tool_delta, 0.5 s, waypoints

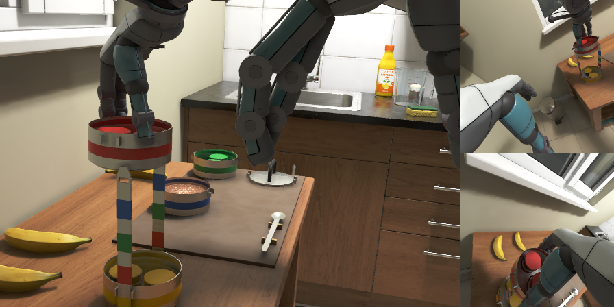R -140 165 736, 2 100 -5, -52 5 85, 114, tips 21 -10 153, 30 124 155, 6 125 155. L 99 83 356, 0 100 0, 99 0 -10, 119, tips 22 14 152, 30 -130 154, 6 -130 154. Base. Camera 447, 1 26 96, 100 -5 0

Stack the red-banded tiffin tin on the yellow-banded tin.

R486488547501499499485t501532504i499483503m500487500 L500501500 B500500500
